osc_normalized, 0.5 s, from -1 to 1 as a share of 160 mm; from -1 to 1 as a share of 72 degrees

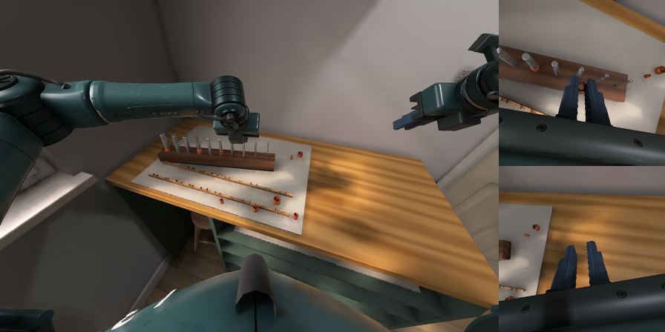R 473 -349 232, 64 0 -76, 0 -100 0, 15. L 550 35 139, 61 -7 -79, -10 -100 1, 10. Base. Head 1 42. Camera 113 2 418, 74 2 -67, 3 -100 0

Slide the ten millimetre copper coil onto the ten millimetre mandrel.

[0.000, 0.000, 0.000, 0.000, 0.000, 0.000, 0.72, 0.083, -0.002, -0.006, 0.000, -0.001, 0.002, 0.99, 0.000, 0.000, 0.000, 0.000, 0.000]
